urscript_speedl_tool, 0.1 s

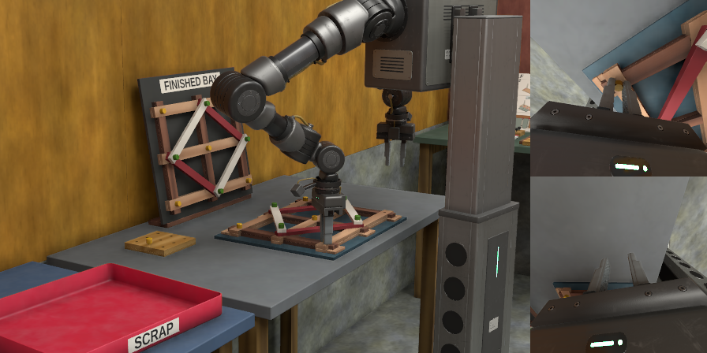R 402 500 2540, 0 100 0, 95 0 -32, 33. L 154 594 2024, 0 100 0, -24 0 97, 14. Base. Camera 1432, 0 21 98, 100 0 0

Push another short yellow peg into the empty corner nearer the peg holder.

speedl(in_tool([0.000, 0.000, 0.000, 0.00, 0.00, 0.00]), a=5) # right
rq_move(178) # right
speedl(in_tool([0.000, 0.000, -0.010, -0.02, -0.01, 0.01]), a=5) # left
rq_move(199) # left
set_base([0.000, 0.000, 0.00])
